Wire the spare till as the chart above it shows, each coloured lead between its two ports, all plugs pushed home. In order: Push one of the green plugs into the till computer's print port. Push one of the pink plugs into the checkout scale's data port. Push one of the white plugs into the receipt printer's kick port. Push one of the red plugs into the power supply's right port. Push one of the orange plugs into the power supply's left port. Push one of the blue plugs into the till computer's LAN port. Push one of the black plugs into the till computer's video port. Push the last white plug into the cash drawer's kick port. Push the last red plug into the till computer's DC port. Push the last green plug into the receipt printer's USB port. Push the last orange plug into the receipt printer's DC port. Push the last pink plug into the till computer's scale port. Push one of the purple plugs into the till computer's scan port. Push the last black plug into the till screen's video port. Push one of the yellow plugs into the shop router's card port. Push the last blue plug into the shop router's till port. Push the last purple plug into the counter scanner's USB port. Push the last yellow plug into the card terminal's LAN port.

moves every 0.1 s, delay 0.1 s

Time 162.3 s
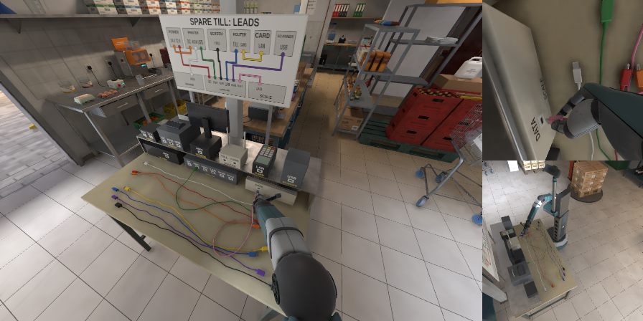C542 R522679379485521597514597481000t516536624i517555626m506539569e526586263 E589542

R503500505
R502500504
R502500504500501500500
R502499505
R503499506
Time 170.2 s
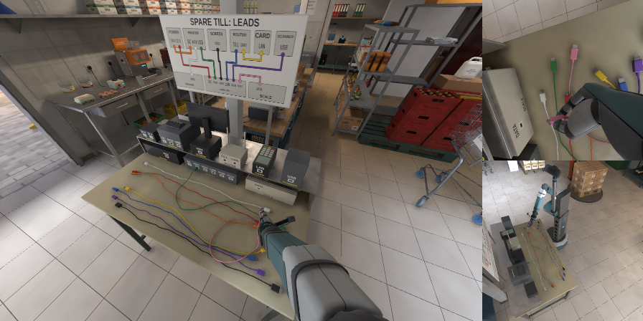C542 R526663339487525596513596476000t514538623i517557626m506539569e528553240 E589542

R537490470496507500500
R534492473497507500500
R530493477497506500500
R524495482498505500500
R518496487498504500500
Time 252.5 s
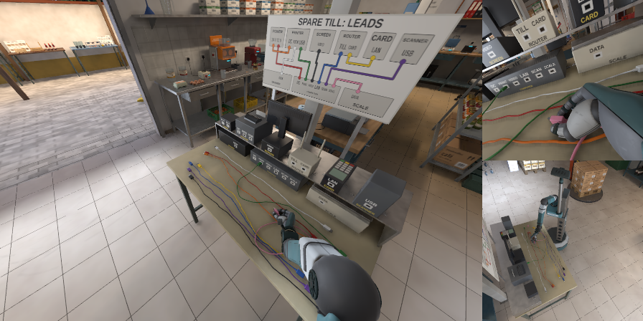C542 R547688358452548573586512549004t515531624i516562625m506538571e542585262 E589542

R501500500504498495500i499503501
R500501500507496490500
R499500499508495488500
R499499499508496488500i500501500
R499500500508496488500i500499500
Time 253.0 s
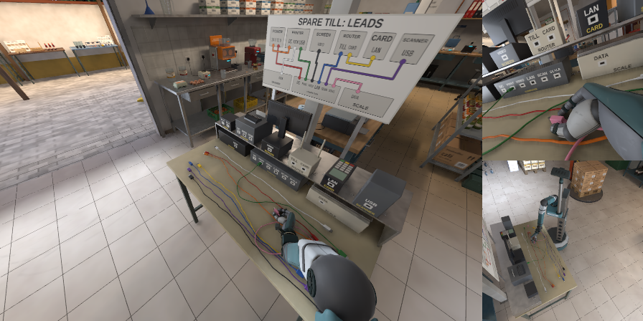C542 R547688357454548575584495554005t515531624i515564626m506538570e542587263 E589542

R500500500508497488500
R500501500505498493500
R500501500
Rt496499500
hold
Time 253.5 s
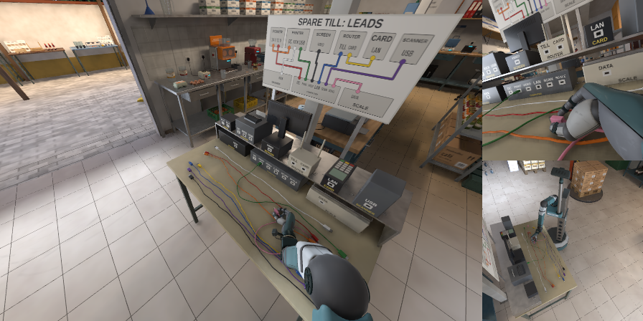C542 R547688358458547577580480556004t517531624i516564626m506538570e543591265 E589542

Rt497504500i500493499m500506504
Rt498504500
Rt498504500i501493500
Rt498504500i501495500
Rt498503499i500497499
Rt499507497i501493496m500500497
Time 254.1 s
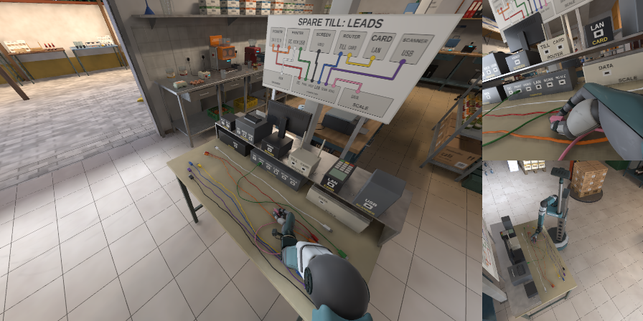C542 R547688358458547577580480556001t517534625i516558626m506544574e543591265 E589542

Rt499511496i502489495
Ri502490496
Rt499507498i501494498m500500497
Rt499504499i500497499m500500497
hold
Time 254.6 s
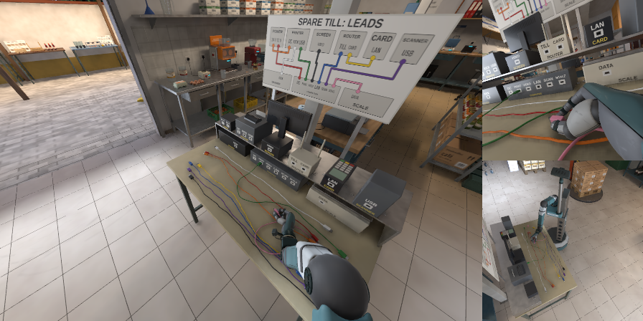C542 R547688358458547577580480556000t517535624i516557625m506544571e543591265 E589542

Rm500500497
Rm500500497
Rt499506498i501494498
Rt500510497i502490497m500500497
Rt500511496i502489496
Rm500500497
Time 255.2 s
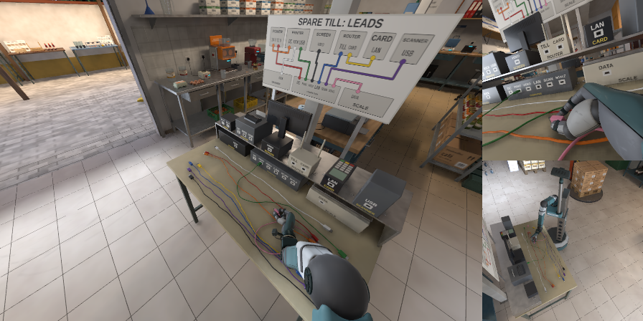C542 R547688358458547577580480556000t517535624i516557625m506544566e543591265 E589542

Rm500501498
hold
hold
Rm500497503
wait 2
Rm499497503
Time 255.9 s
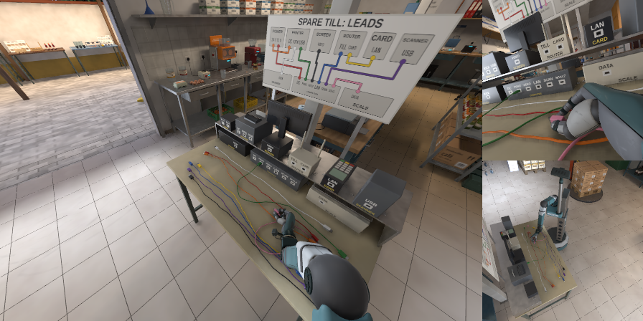C542 R547688358458547577580480556000t517536624i516557625m506542566e543591265 E589542

hold
Rm500497503
Rm500497503
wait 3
Rt498492501i499510501m501505502
Rt497491501i498511501m501506503
Rt497490501i498512501
Rt497491501i499504500m500502501
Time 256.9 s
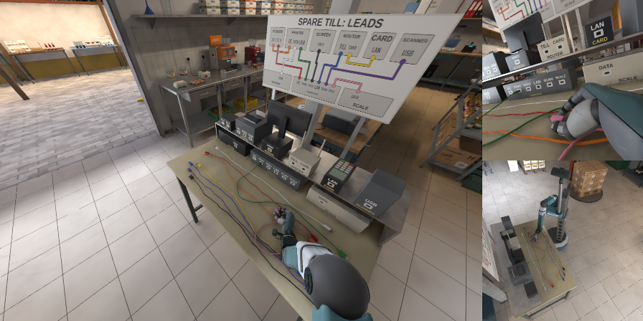C542 R547688358458547577580480556004t517533624i516563625m506541573e543591265 E589542

Rt497492501i500499500m500501501
hold
Rt496494501i500498500
hold
R499501499496500500500t495495500
R499501499488500502500
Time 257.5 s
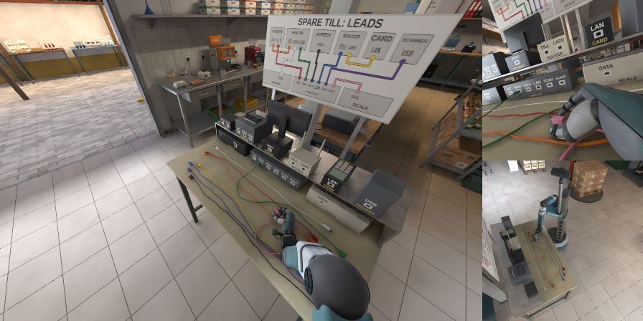C542 R547688358458547578580480556012t517528624i515566626m507544574e543591265 E589542

R498500499483500503500
R498499499481500504500
R499499500485500503500t494497501
R500500500492500501500
hold
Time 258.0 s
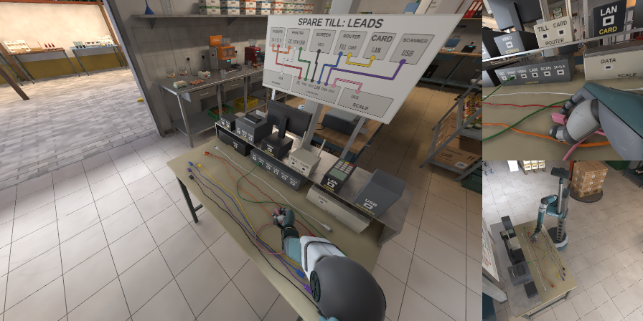C542 R546688357455562564581499559014t515526624i515565626m507544574e542582261 E589542

Rt496499500
Rt496499500
Rt499510499i504494499
Rt500517497
hold
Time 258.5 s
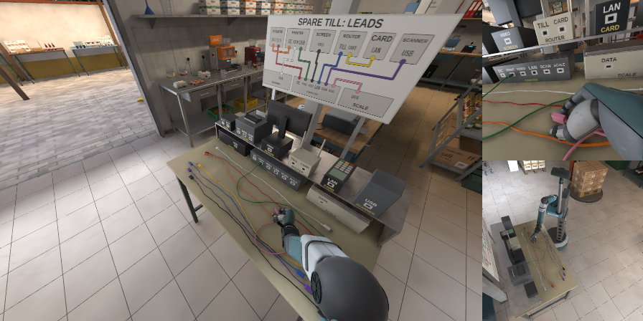C542 R546688357455564562581501559012t515527625i516564626m507544574e542581261 E589542

Rt499512497i503498500
Rt500509498i503497500
Rt500509498i503494500
Rt500510497i502493499
Rt501510497i501491498
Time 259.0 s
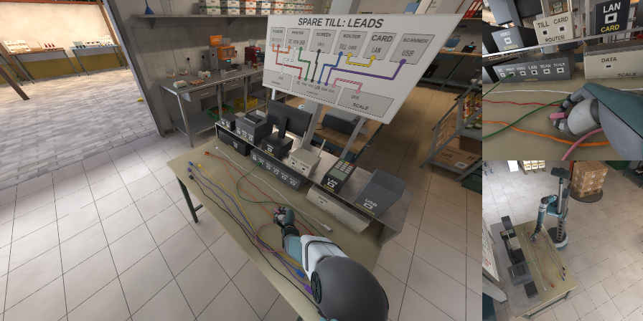C542 R546688357455564562581500559000t516542623i522563626m507544574e542581261 E589542

Ri499488496
hold
hold
Rt500485501i490499498
Rt500483501i489500498
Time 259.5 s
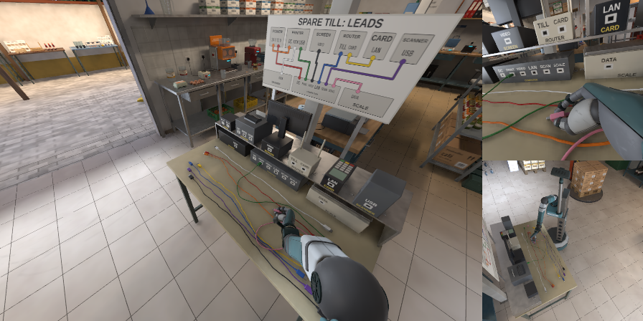C542 R547688357455564562581500559000t515543623i524562627m507544574e542581261 E589542

Rt500482501i490500498
Rt500488501i497501500
Ri499501500
Ri500501500
Rt499506499i500497499m500500499
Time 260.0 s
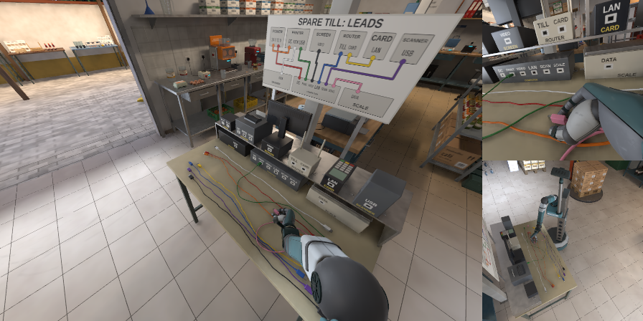C542 R547688357455564562581500559014t516524624i515562625m507544575e542581261 E589542

Rt500514497i502491497m500500497
Rt501522495i503484495
Rt502526491i504479491m500500497
Rt501518494i502485494m500500497
Rt501511497i501490497m500500497
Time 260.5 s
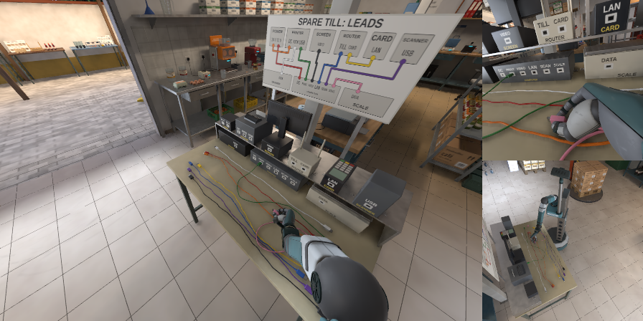C542 R546688357455564562581500559000t516535623i517556623m507544572e542581261 E589542

Rt501508498i500492498m500500497
Rt501505498i501495498m500500497
Rt500504499i500495498m500500497
Rt500502500i500498499m500500497
Rm500500497
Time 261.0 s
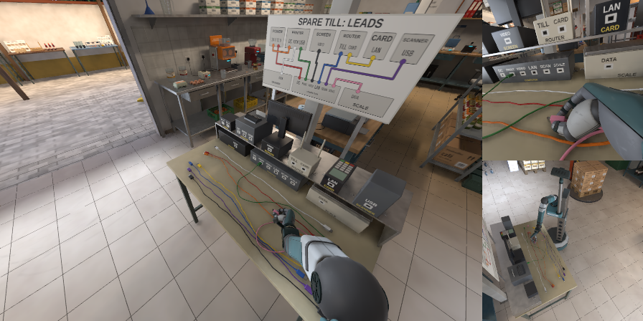C542 R547688357455564562581500559000t516535623i516557624m507544567e542581261 E589542

Rt500505499i501496499m500500497
Rm500501498
Ri501494498
Rt499501500i500495499
Rt502517495
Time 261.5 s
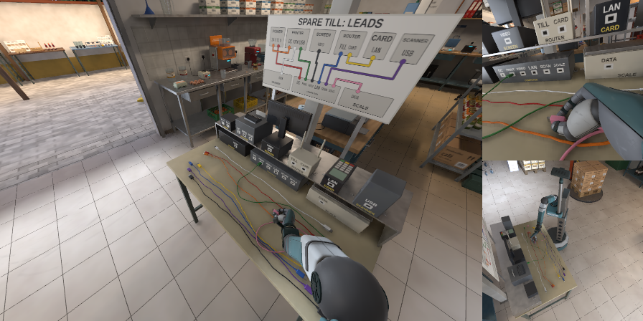C542 R547688357455564562581500559001t516535624i517557624m507545563e542581261 E589542

Ri500496499
hold
Rt501511497i502491497
Rt500509497
Ri502488496
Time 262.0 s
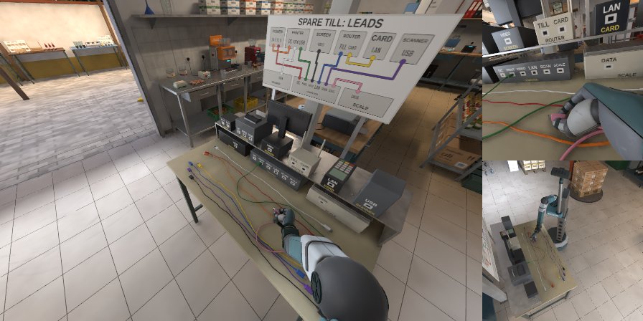C542 R547688357455564562581500559000t517541623i515561626m507545563e542581261 E589542

hold
hold
hold
R500493500
R500486500
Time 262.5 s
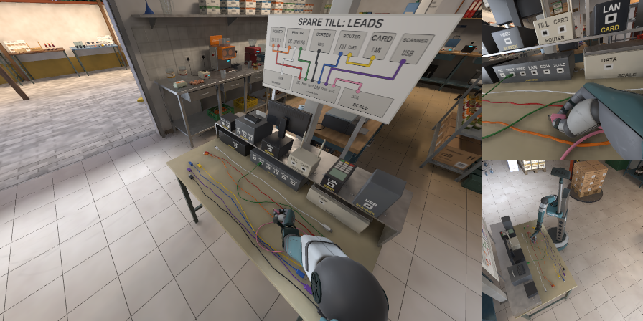C542 R547688357455564562581500559000t517540623i516561625m507545563e542581261 E589542

R500478500
R500474500500500501500
R501473502499503505500
R502476504498506511500
R503484506498509514500
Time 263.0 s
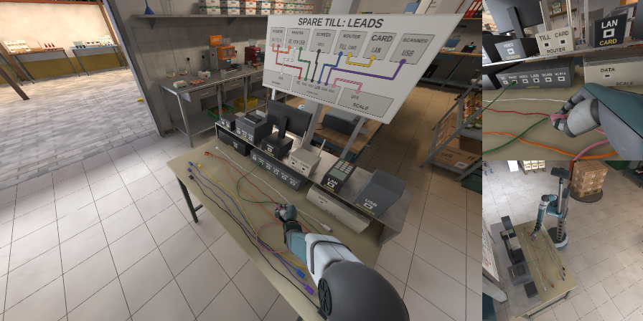C542 R547677357454563563582503557000t517540623i516561625m507545563e541573256 E589542

R503491506498510515500
R503496506497510515500
R503498506497510515500
R503499505497511515500
R503500505498511515500
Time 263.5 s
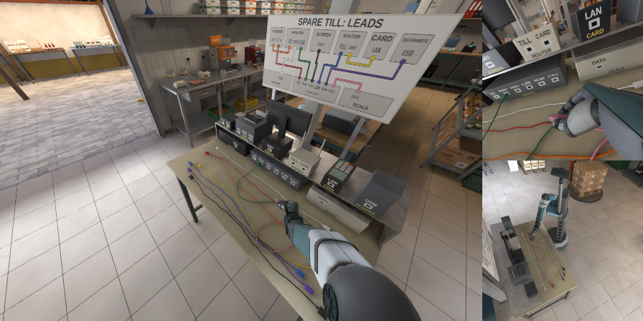C542 R548672361450553569586528542000t516540623i516561625m507545563e541571255 E589542

R503501506498511514500
R503502506497511514500
R503502506497511514500
R503502505498512514500
R503502505498512514500
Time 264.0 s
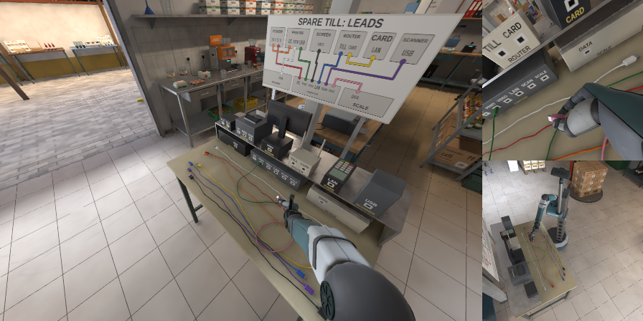C542 R549672364452543577582553522000t516540623i516561625m507545563e541573256 E589542

R502502505497512514500
R502503506497512513500
R503503506497512513500
R503503507497513513500
R503502507497513513500
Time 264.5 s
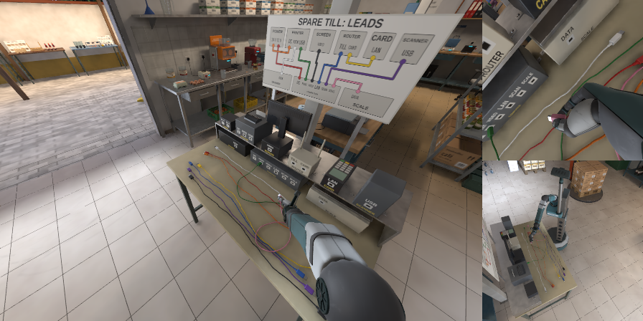C542 R551674368460535585568573502000t516540623i516561625m507545563e541575257 E589542

R504502507497513512500
R504502507498513512500
R504503508498514512500
R505503510497514512500
R507503511497514512500
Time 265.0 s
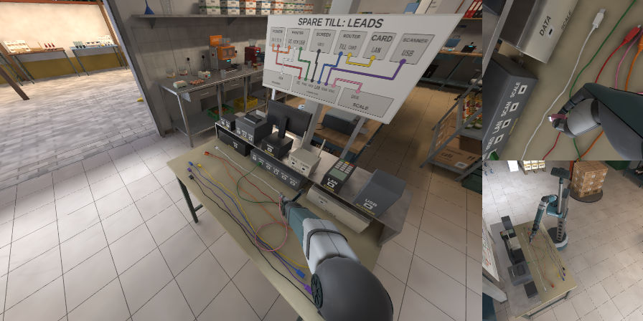C542 R553675372475531592548586484000t516540623i516561625m507545563e540579260 E589542

R508504512498514511500
R512504516499513509500
R516505519500511507500
R516505517501508504500
R514504514501505502500
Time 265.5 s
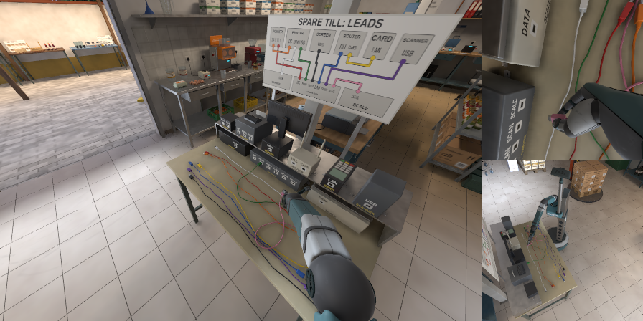C542 R559677380491531595526593472000t516540623i516561625m507545563e542588264 E589542

R511502510501503501500
R508501508501503501500
hold
R502500501
hold
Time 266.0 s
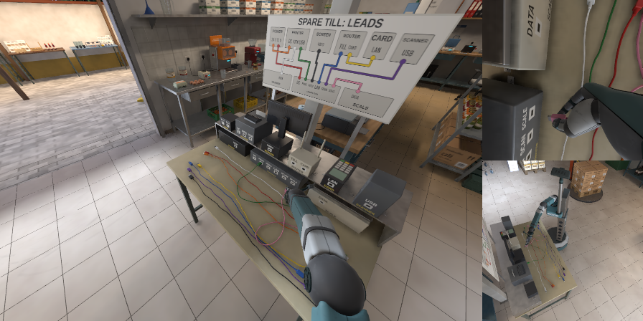C542 R564678385496530595521594472000t516540623i516561625m507545563e544595266 E589542

hold
hold
hold
R506500493501502500500
R513501486503504501500
R520501479505506502500
